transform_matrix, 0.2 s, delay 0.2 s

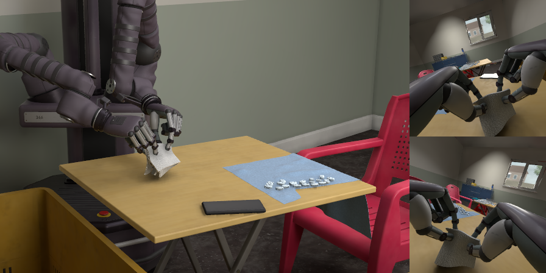R 612 263 82, -16 59 -79, 49 74 45, 5, tips 16 20 140, 16 44 142, 7 37 67, -9 36 59, -23 35 53. L 559 293 81, 58 11 -80, -50 -74 -46, 0, tips 16 -29 140, 15 -51 142, 7 -37 67, -9 -36 59, -23 -34 53. Camera 2419 403 613, -97 0 -26, 0 100 1
right matrix: -0.855 0.492 -0.165 0.612 0.314 0.743 0.590 0.263 0.413 0.453 -0.790 0.082; gripper: 0.005; thumb: 0.016 0.020 0.140; index: 0.016 0.044 0.142; middle: 0.007 0.037 0.067; ring: -0.009 0.036 0.059; little: -0.023 0.035 0.053
left matrix: 0.643 -0.495 0.585 0.559 -0.665 -0.739 0.105 0.293 0.380 -0.456 -0.805 0.081; gripper: 0.000; thumb: 0.016 -0.029 0.140; index: 0.015 -0.051 0.142; middle: 0.007 -0.037 0.067; ring: -0.009 -0.036 0.059; little: -0.023 -0.034 0.053

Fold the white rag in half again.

right matrix: -0.858 0.489 -0.158 0.621 0.306 0.734 0.606 0.276 0.413 0.472 -0.779 0.067; gripper: 0.000; thumb: 0.016 0.029 0.138; index: 0.017 0.034 0.138
left matrix: 0.637 -0.488 0.597 0.569 -0.671 -0.732 0.117 0.306 0.379 -0.475 -0.794 0.065; thumb: 0.015 -0.036 0.138; index: 0.016 -0.041 0.138; middle: 0.007 -0.037 0.066
